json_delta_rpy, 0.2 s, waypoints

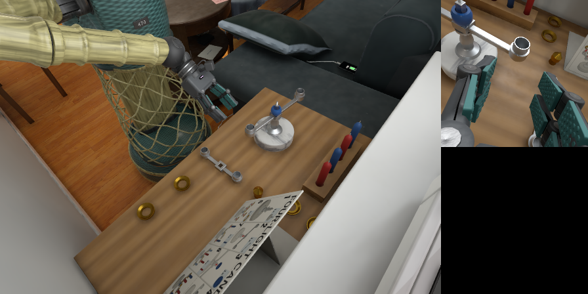R 653 10 173, 73 23 -65, 30 -96 -1, 53. Base. Camera 1131 -319 752, -51 32 -80, 62 78 -9

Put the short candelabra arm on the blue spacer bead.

{"arm": {"position": {"x": 13.5, "y": -38.6, "z": -28.4}, "rotation": {"roll": -0.4, "pitch": 0.3, "yaw": -4.0}, "grip": 0.50}}
